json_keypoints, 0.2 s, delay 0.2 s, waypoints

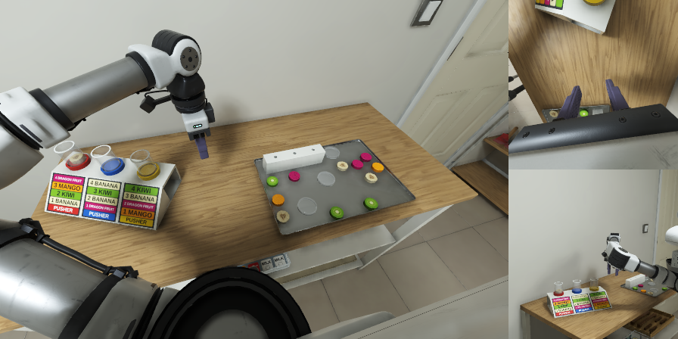R 657 11 150, 0 1 -100, 99 13 0, 46. Base. Head -15 49. Camera 245 -21 507, 64 -17 -75, -26 -97 0
{"arm": {"points": [656.3, 10.0, 269.9, 624.1, 6.6, 149.7, 689.2, 15.1, 150.0]}, "base": [0.0, 0.0, 0.000], "head": [-0.265, 0.853]}

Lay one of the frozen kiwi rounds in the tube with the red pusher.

{"arm": {"points": [628.5, -79.5, 245.3, 599.4, -92.9, 125.1, 659.1, -65.5, 125.6]}}
